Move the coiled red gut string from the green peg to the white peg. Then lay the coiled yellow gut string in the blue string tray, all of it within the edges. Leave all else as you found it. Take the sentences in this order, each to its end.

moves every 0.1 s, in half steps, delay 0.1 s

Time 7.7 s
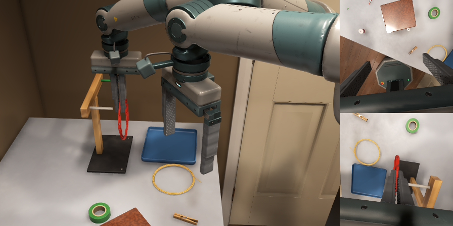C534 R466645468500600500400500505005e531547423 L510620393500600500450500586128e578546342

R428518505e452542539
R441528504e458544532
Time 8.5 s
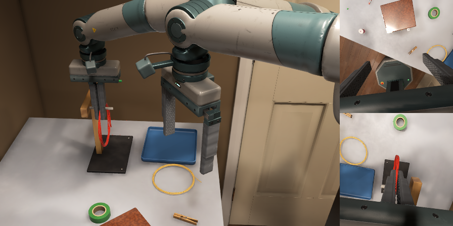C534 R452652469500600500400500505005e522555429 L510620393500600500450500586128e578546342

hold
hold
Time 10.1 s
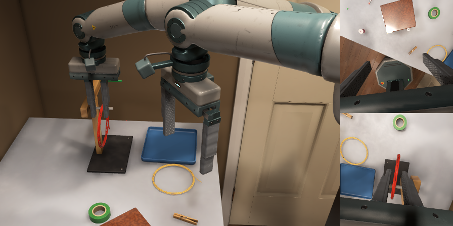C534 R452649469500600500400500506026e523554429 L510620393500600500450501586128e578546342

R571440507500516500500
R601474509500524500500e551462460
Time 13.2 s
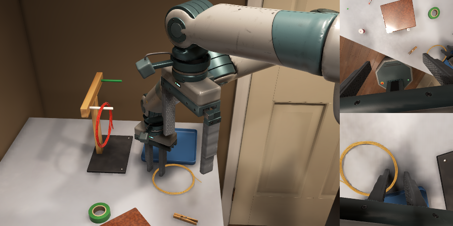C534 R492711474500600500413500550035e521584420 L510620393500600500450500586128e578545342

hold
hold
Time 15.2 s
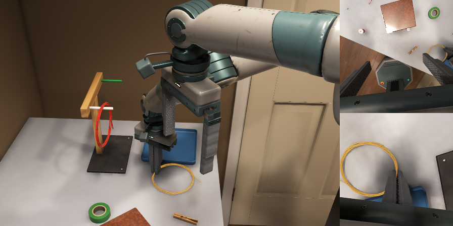C534 R491711474500600500413500550002e522585419 L510620393500600500450501586128e578546342

Re532570461
Re537572458
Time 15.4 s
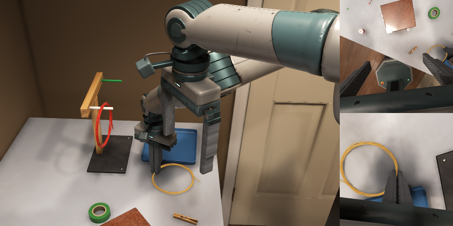C534 R491711474500600500413500550002e523588417 L510620393500600499450501586128e578546342

R503484497e532554465
R504462495
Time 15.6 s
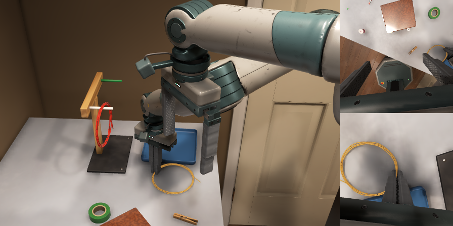C534 R492711474500600500413500550002e526594414 L510620393500600500450500586128e578546342

R503430497
R502400499e518462480
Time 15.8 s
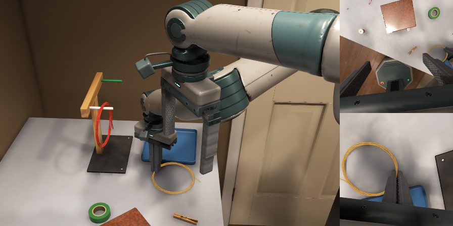C534 R492708474500600500413500550002e529597411 L510620393500600500450501586128e578546342

R504396516500506500500e512468487
R506412539500516500500e498482501
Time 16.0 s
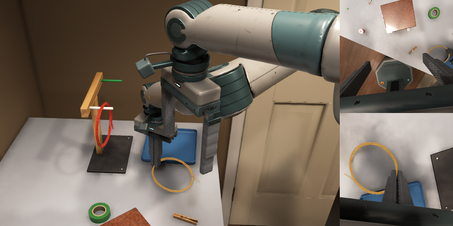C534 R491700474500600500413500550002e530593410 L510620393500600499450501586128e578546342

R508440569500528500500e470482533
R511466596500538500500
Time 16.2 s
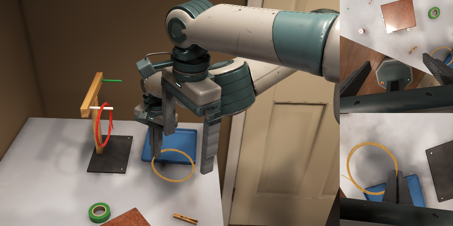C534 R492693477499600500416499554002e531591409 L510620393500600500450500586128e578546342

R510482615500544500500
R511492624501546498500
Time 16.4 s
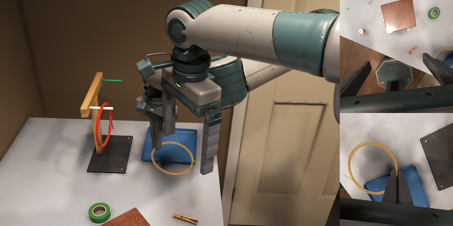C534 R492691484499600500422500562002e527590413 L510620393500600500450500586128e578546342

R513494624500546500500
R513496618500546500500
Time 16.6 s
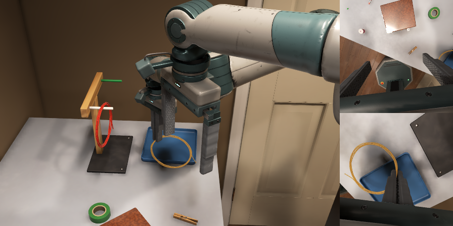C534 R493690494500600500430500572002e522589419 L510620393500600500450500586128e578546342

R513500611500540500500
R512508605502532501500
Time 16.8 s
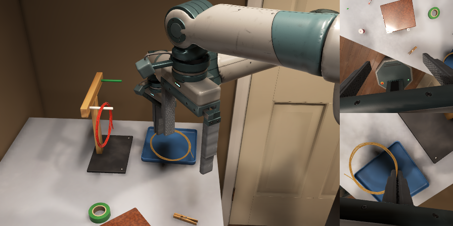C534 R494690504500600500440500580002e517590427 L510620393500600500450500586128e578546342

R512518593502520501500
R510522577
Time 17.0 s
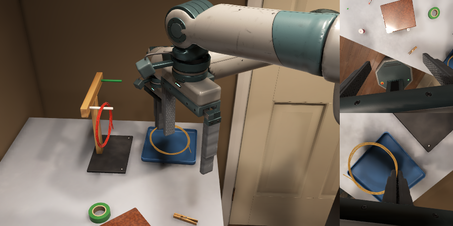C534 R494691512500600500447500585002e513591434 L510620393500600500450500586128e578546342

R506520554
R504512530500502500500
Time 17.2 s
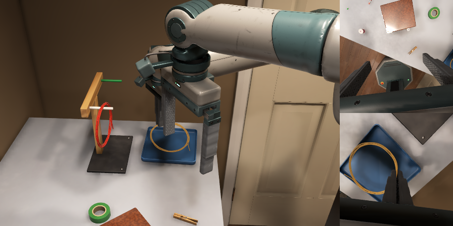C534 R495693518500600500449500586002e510593439 L510620393500600500450500586128e578546342

hold
R503498503
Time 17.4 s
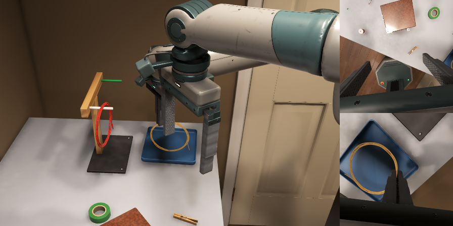C534 R495694521500600500449500586002e508595442 L510620393500600499450501586128e578546342

hold
hold
hold
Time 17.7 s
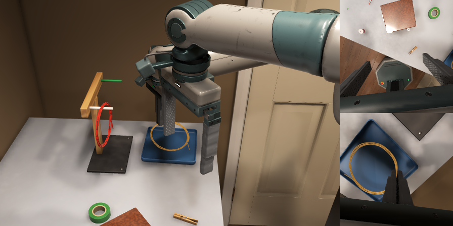C534 R495694521500600500450500586002e508595443 L510620393500600500450501586128e578546342

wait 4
R502520499e498510506
R502544499e498526506
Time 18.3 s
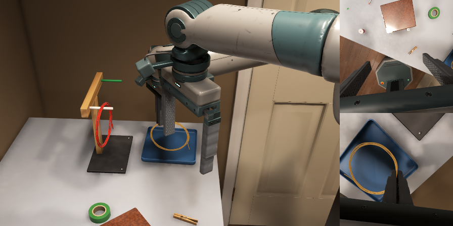C534 R495694521500600500450500586002e508595443 L510620393500600500450501586128e578546342

R502566499e500544508
R502572499
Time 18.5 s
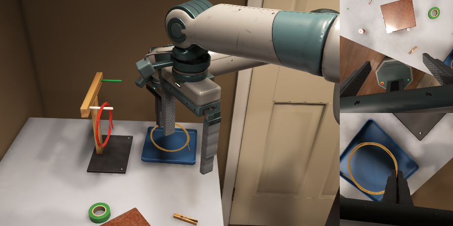C534 R495697521500600500450500586002e508596444 L510620393500600500450500586128e578546342

R502564499
R502550499
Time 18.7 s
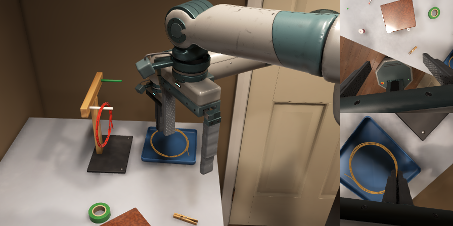C534 R495703521500600500450500586002e508600444 L510620393500600500450500586128e578546342

R502530501
hold
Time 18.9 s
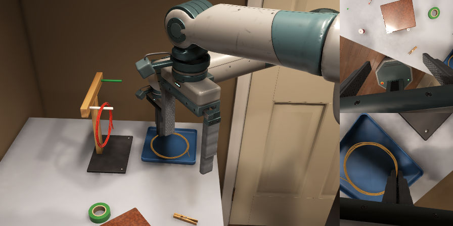C534 R495708521500600500450500586002e508604445 L510620393500600500450501586128e578546342

hold
hold
